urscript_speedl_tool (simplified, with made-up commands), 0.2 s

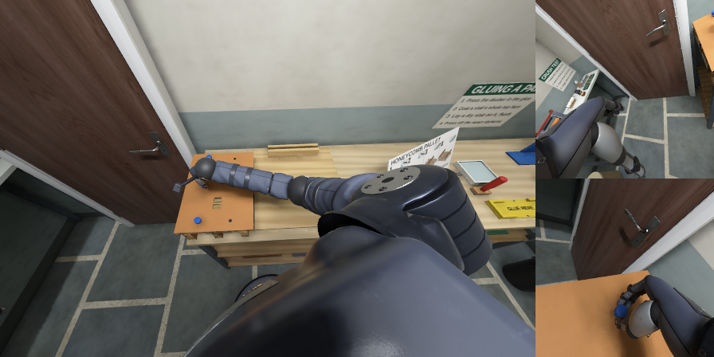R -277 643 416, 0 100 1, -68 -1 73, 17, tips 14 30 124, 24 61 126, 6 62 125, -10 43 56, -22 42 51. L -534 467 -66, 0 100 0, 61 0 -79, 96, tips 15 12 123, 21 -106 124, 4 -106 125, -13 -107 122, -28 -104 102. Base. Head -38 55. Camera 766, 0 82 57, 100 0 0

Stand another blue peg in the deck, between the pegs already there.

right: speedl(in_tool([0.000, 0.000, 0.000, 0.00, 0.00, 0.00]), a=5)
right: rq_move(202)
right: set_thumb([-0.005, -0.043, 0.010])
right: set_index([0.005, 0.032, 0.006])
right: set_middle([0.000, 0.026, 0.006])
right: set_ring([0.000, 0.000, 0.000])
right: set_little([0.000, 0.000, 0.000])
left: speedl(in_tool([0.000, 0.000, 0.000, 0.00, 0.00, 0.00]), a=5)
left: rq_move(0)
left: set_thumb([0.000, 0.000, 0.000])
left: set_index([0.000, 0.000, 0.000])
left: set_middle([0.000, 0.000, 0.000])
left: set_ring([0.000, 0.000, 0.000])
left: set_little([0.000, 0.000, 0.000])
set_base([0.000, 0.000, 0.00])
set_head([0.00, 0.00])
